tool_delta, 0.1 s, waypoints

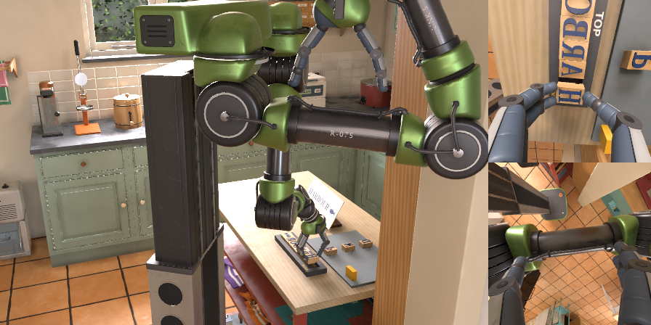R 156 157 857, 0 100 0, 96 0 -27, 126, tips 0 -75 146, 12 74 147, -12 74 147. L 227 911 1590, -2 100 0, 95 2 32, 37, tips 0 27 145, 12 -26 146, -12 -26 147. Base. Camera 1791, 0 33 94, 100 1 0

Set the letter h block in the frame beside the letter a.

R500500500 L500499507500500500485t500485496i500511497m500512497 B501500500
